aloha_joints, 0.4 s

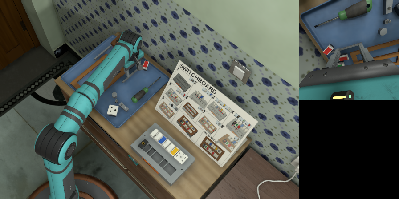R joints -9 9 92 0 80 -69, 736 102 92, 0 0 -100, -98 22 0, 59. Camera 33 -493 1500, 39 27 -88, 58 -82 0
[-0.152, 0.149, 1.600, -0.004, 1.393, -1.200, 0.53]

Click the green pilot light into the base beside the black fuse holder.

[-0.243, 0.331, 1.381, 0.001, 1.428, -1.096, 0.53]
